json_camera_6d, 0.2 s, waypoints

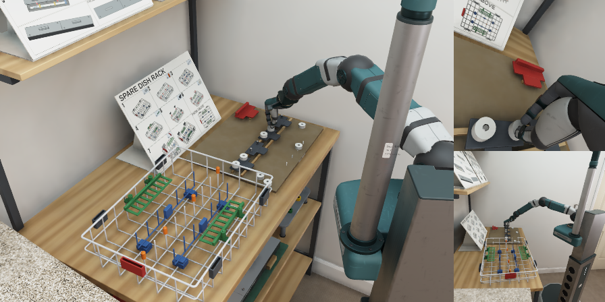R 167 -104 1754, -2 80 60, -36 -57 74, 0, tips 15 37 124, 16 57 126, 6 44 74. Base. Camera 998, 0 -81 -58
{"arm": {"position": [0.167, -0.104, 1.754], "rotation": [-0.932, 0.201, -0.300, -0.361, -0.567, 0.741], "gripper": 0.000, "thumb": [0.015, 0.037, 0.124], "index": [0.016, 0.057, 0.126], "middle": [0.006, 0.044, 0.074]}, "base": [0.000, 0.000, 0.000]}

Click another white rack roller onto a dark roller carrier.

{"arm": {"position": [0.167, -0.103, 1.755], "rotation": [-0.932, 0.201, -0.302, -0.362, -0.567, 0.740], "gripper": 0.000, "thumb": [0.015, 0.037, 0.124], "index": [0.016, 0.057, 0.126], "middle": [0.006, 0.044, 0.074]}, "base": [0.000, 0.000, 0.000]}
